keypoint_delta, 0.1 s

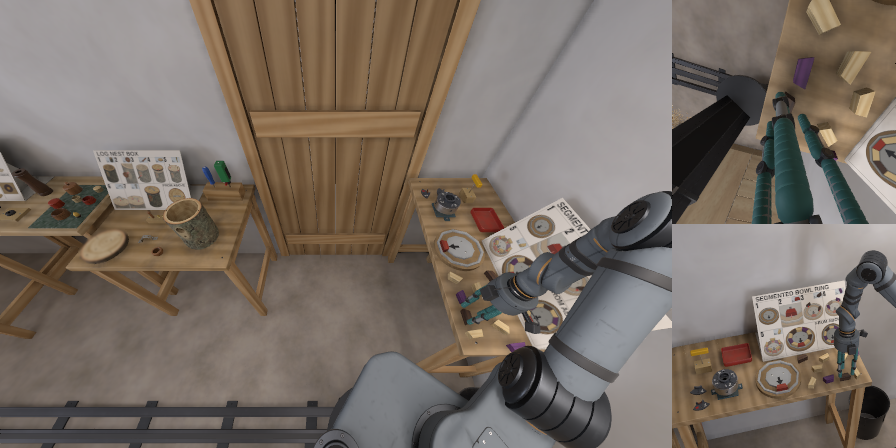R 449 766 241, -15 99 1, 50 7 86, 47. Base. Camera 821, 0 78 63, 100 0 0

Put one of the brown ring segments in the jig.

R499503500501500500501501500 B500500500
